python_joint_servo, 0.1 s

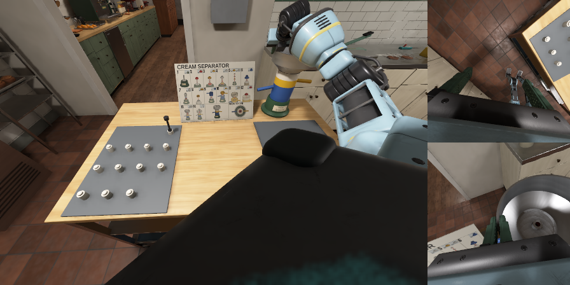R joints 102 70 -56 60 -133 72 31, 552 -777 1163, 48 -56 -67, -74 -68 4, 7. L joints 141 62 -103 92 105 -104 30, 473 410 1160, 0 0 -100, 0 -100 0, 110. Torso joints 460. Base. Head -40 48. Camera 141 -51 1375, 51 -43 -74, -64 -77 0
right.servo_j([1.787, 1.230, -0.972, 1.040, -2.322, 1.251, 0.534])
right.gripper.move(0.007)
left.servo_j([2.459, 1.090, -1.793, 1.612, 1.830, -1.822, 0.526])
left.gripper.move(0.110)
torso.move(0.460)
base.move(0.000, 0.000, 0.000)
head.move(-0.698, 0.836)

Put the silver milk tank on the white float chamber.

right.servo_j([1.784, 1.234, -0.971, 1.047, -2.321, 1.252, 0.538])
right.gripper.move(0.018)
left.servo_j([2.459, 1.091, -1.793, 1.612, 1.830, -1.822, 0.526])
